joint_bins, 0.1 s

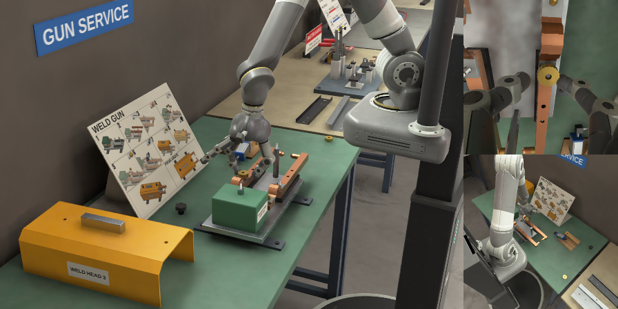R joints -29 26 16 127 -28 30 47, 385 289 113, 6 1 -100, 99 10 6, 34, tips 0 -26 175, 30 124 157, 0 31 179, -30 124 158. Torso joints 860. Base. Camera -301 1594 851, 45 -79 -42, -87 -49 0

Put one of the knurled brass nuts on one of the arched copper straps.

128 126 128 130 128 127 128 34 128 128 128 128 128 128 128 128 128 128 128 128 128 128 128 128
